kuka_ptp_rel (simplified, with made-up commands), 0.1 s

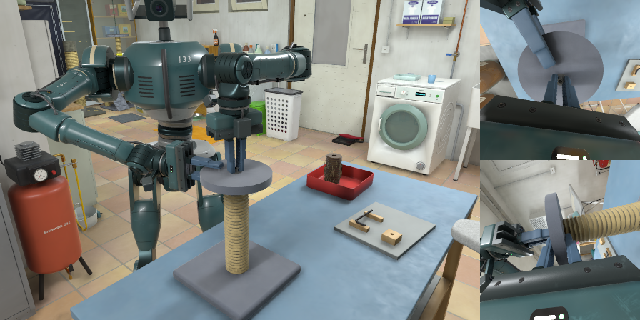R joints 81 20 -109 93 -60 -27 -127, 540 124 275, 52 86 0, 0 0 -100, 22. L joints 100 28 -94 72 -83 93 -116, 562 164 295, 1 0 -100, -35 94 0, 11. Torso joints 461. Base. Camera 1275 79 587, -92 12 -36, 14 99 -1

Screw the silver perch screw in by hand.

R: GRIP(29.7)
L: GRIP(26.4)
